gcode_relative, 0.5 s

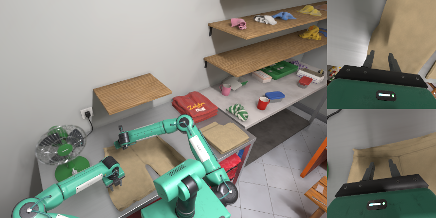R 718 70 910, 57 2 -82, 6 -100 2, 42. L 431 199 920, 6 -2 -100, 16 -99 3, 42. Base. Camera -265 282 1974, 69 -38 -61, -48 -88 1

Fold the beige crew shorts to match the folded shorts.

T1 G91 G1 X29.7 Y73.3 Z-15.0 A-2.6 B-2.6 C5.8 S42.4
T2 G91 G1 X-56.5 Y21.7 Z-16.9 A-2.2 B2.4 C-7.0 S42.2
